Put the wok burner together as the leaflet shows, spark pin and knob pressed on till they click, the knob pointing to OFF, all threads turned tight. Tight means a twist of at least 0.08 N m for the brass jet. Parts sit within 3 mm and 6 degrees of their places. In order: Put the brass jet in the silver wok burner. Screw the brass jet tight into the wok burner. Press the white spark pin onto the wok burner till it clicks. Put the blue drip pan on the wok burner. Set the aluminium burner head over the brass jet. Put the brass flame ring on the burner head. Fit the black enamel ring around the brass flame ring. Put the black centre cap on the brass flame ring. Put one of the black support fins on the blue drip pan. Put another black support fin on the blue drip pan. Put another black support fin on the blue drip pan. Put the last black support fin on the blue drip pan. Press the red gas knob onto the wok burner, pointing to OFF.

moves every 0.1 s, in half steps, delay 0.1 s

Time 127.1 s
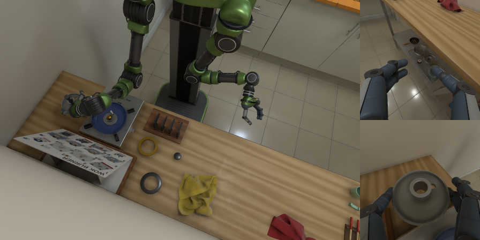C567 R371759385445558560569492572108t500440646i512571646m488559649e443770432 L622787376542557430414500449050t500534645i512467647m488467647e534776448

hold
hold
hold
R501500502
R499500503
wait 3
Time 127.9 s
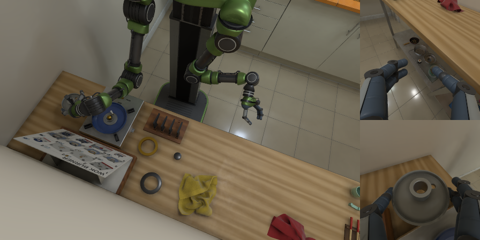C567 R371759385445558560569492572108t500440646i512571646m488559649e443770432 L622787376542557430414500449050t500534645i512467647m488467647e534776448

hold
B500504500
B500515500
R504498500 B501531500
B501545500
B502554500
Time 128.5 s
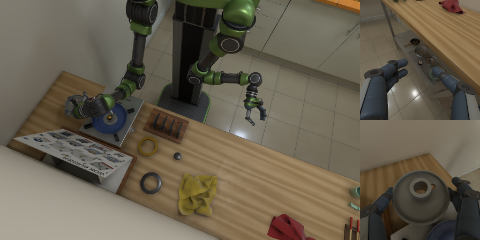C567 R378760383445558560569491572108t500440646i512571646m488559649e449770430 L629787374542557429414501449050t500534645i512467647m488467647e540776445

B502557500
B502553500
B501542500
B500528501
hold
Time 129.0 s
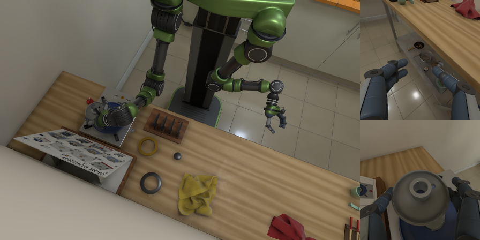C567 R405759372444557560569492572108t500440646i512571646m488559649e474770420 L656788363541558430414500449050t500534645i512467647m488467647e565776436

hold
hold
hold
hold
hold
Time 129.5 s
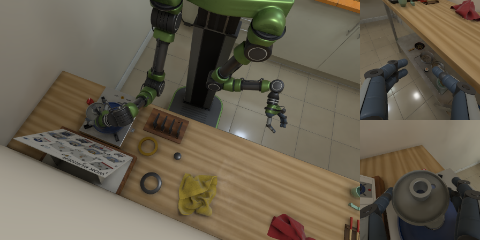C567 R404760372445558560569491572108t500440646i512571646m488559649e477770420 L655787364542557430414501449050t500534645i512467647m488467647e567776435

hold
hold
hold
hold
hold
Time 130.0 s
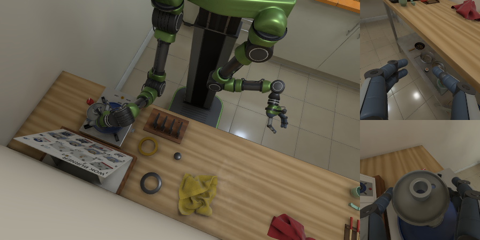C567 R405759372445558560569492572108t500440646i512571646m488559649e477770419 L656787364542557430414500449050t500534645i512467647m488467647e568776435

hold
R529508501
R553520503
R563528504
R556528504
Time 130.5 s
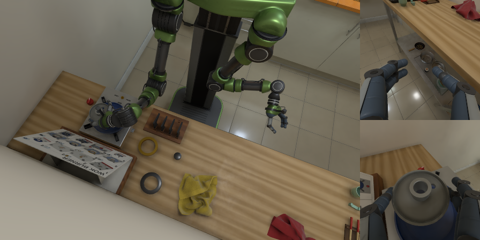C567 R409761372444558560569492572108t500440646i512571646m488559649e479771420 L656787364542557430414500449050t500534645i512467647m488467647e568776435

R542522503
R527516502
hold
R507504500
hold
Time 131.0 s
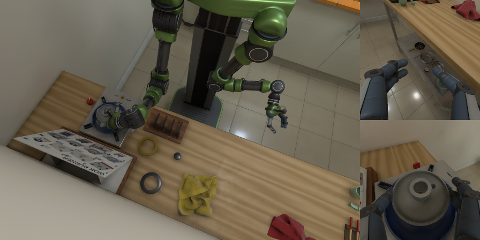C567 R416765372444558560569492572108t500440646i512571646m488559649e483773423 L656787364542557430414500449050t500534645i512467647m488467647e568776435

hold
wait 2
R500502504501502502500
R499506505501504502500
R497510507500504504500
R499512505
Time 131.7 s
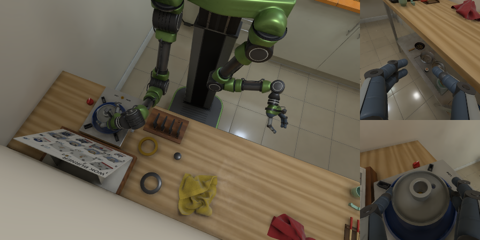C567 R416766372445557561570492571108t500440646i512571646m488559649e483773424 L656787364542557430414500449050t500534645i512467647m488467647e568776435

R499512503
R501514502
R501514502
R501514502
R501514502
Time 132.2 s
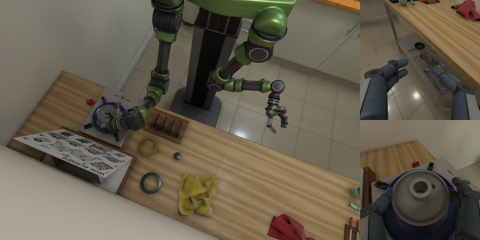C567 R416769373445556561571493570108t500440646i512571646m488559649e483774425 L656787364542557430414500449050t500534645i512467647m488467647e568776435

R501512502
R501512502
R501512502
R501514502
R501514502
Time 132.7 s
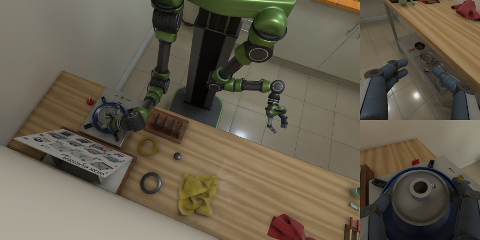C567 R416772373444556561571493571108t500440646i512571646m488559649e483774426 L656787364542557430414500449050t500534645i512467647m488467647e568776435

R501514502
R501514502
R501514502
R501514502
R501512502
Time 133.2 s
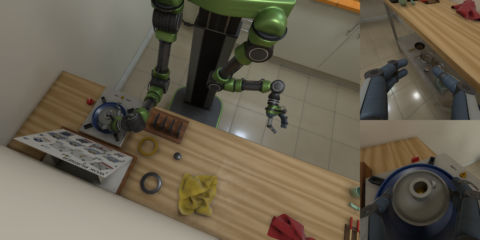C567 R416775373445556561571493570108t500440646i512571646m488559649e484775427 L656787364542557430414500449050t500534645i512467647m488467647e568776435

R501510502
hold
hold
hold
R501502502t500499500m500483502
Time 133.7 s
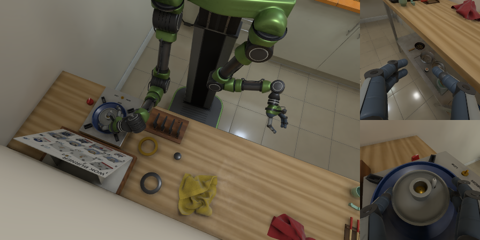C567 R416777373445556561571493570110t500438646i512571646m488559649e484775428 L656787364542557430414500449050t500534645i512467647m488467647e568776435

Rt500501500m500500501
R501500502t500499500i500502500m500502500
Rt500499500i500503500m500503500
Rt500497501m500503500
Rm500503500
Rt500495500i500499500m500503500
Rt500495500i500496500m500504499
Rt500495499i500496500m500504498
Ri500497500m500504498
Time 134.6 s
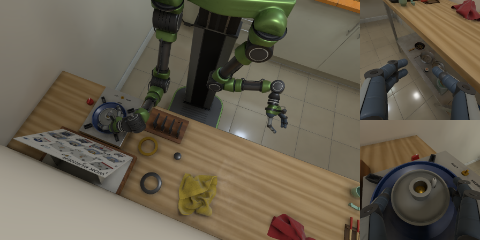C567 R416777373445556561571493571120t500432646i512573646m488565649e484775428 L656787364542557430414500449050t500534645i512467647m488467647e568776435

hold
Rm500502499
R500482500m500502500
R502454496500498500500m500501500
R508426481499492498500
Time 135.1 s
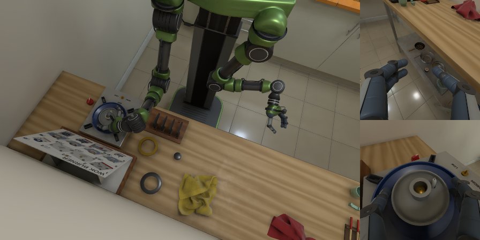C567 R416776373445556561571493571124t500429645i512570646m488570647e484775428 L656787364542557430414500449050t500534645i512467647m488467647e568776435

R516406460497480495500
R527398440496470493500
R536394425494464494500
R547400418494462494500
R556406415494460494500
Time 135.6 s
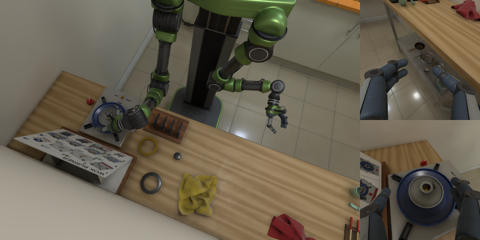C567 R420758362438560551558492581124t500429645i512570646m488570647e483771420 L656787364542557430414500449050t500534645i512467647m488467647e568776435

R568420415495460491500
R581436414495460491500
R595460417497460490500
R606488424497460490500
R612518437497460490500
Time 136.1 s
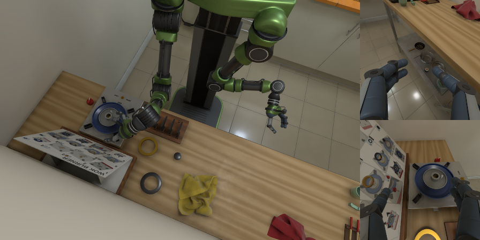C567 R434745345430564531534492594124t500429645i512570646m488570647e487765409 L656788364542557430414500449050t500534645i512467647m488467647e568776435

R614546453497460490500
R610570469497460490500
R601588481499460491500
R592600494499462491500
R584608501499462491500
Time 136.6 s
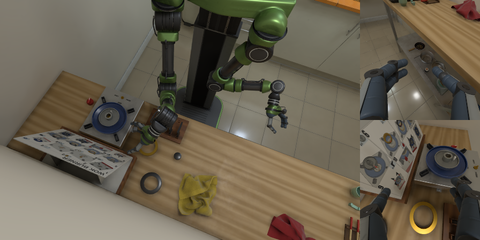C567 R456756336428569510507493599124t500429645i512570647m488570647e495769414 L656788364542558430414500449050t500534645i512467647m488467647e568776435

R577610507498462489500
R568608513499462491500
R556598515499468491500
R544582515500474493500
R531560512501480495500
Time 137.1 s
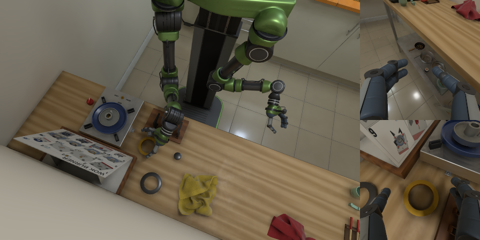C567 R470777337432573493482493598124t500429645i512570646m488570647e498777431 L656788364542557430414500449050t500534645i512467647m488467647e568776435

R519538508
R510520505501492497500
hold
R502504503
hold
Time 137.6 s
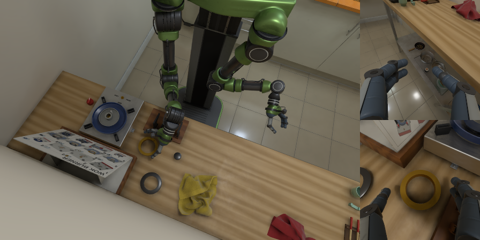C567 R473784338434574488475493596124t500429645i512570646m488570647e498779438 L656788364542557430414500449050t500534645i512467647m488467647e568776435

R501500502
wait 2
R491518501
R481536500
R476546498
R477542500
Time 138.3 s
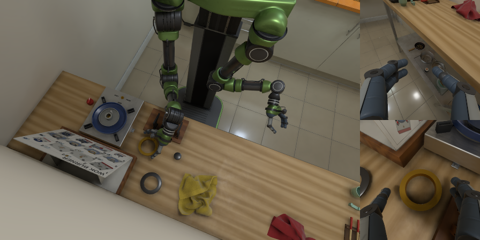C567 R472786337434575488474493596124t500429645i512570646m488570647e497779439 L656788364542557430414500449050t500534645i512467647m488467647e568776435

R483530499
R491520501
R496510500
hold
hold
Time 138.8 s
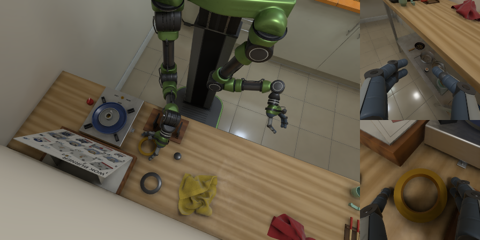C567 R469792337434575488475493596124t500429645i512570646m488570647e496780441 L656788364542557430414500449050t500534645i512467647m488467647e568776435

hold
Rt500509500m500490501
Rm500475504
Rm500473504
Rm500473502
Rt500503500m500473500
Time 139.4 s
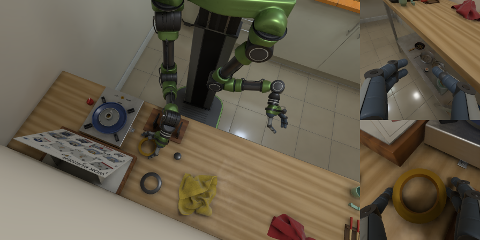C567 R469793337434575488474493596110t500436645i512570646m488557649e496780441 L656788364542557430414500449050t500534645i512467647m488467647e568776435

Rt500507501m500473500
Rt500513502m500473499
Rt500520504m500473499
Rt500526505
Rt500532505
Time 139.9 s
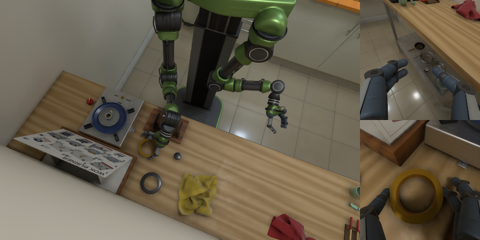C567 R469793337434575488474493596111t500432644i512570646m488551650e496780441 L656788364542557430414500449050t500534645i512467647m488467647e568776435

hold
hold
R492466502500496500500
R484434500500494500500
R467396496498488501500
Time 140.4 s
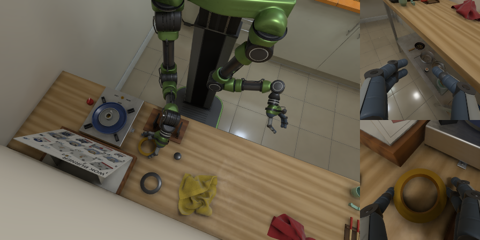C567 R469791337435575488474493596106t500441647i512570646m488558649e496780441 L656788364542557430414500449050t500534645i512467647m488467647e568776435

R454378493498484501500
R439368495500480500500
R428368497500478500500
R419372505500476500500
R411376511498476501500
